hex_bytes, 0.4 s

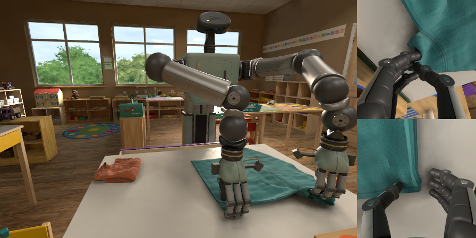R 151 367 450, 0 100 -5, 18 -5 -98, 50, tips 0 -35 145, 23 33 146, 0 33 147, -23 33 146. L 442 340 468, 2 100 3, 37 -3 93, 0, tips 0 2 141, 23 -2 144, 0 -14 148, -23 -1 143. Base. Camera 1167, 0 23 97, 100 0 0

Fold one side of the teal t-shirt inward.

8038B680C8008008009B3800800800800800800800800800800800800800800800800800800FFF800800800800800800800800800800800800800800800
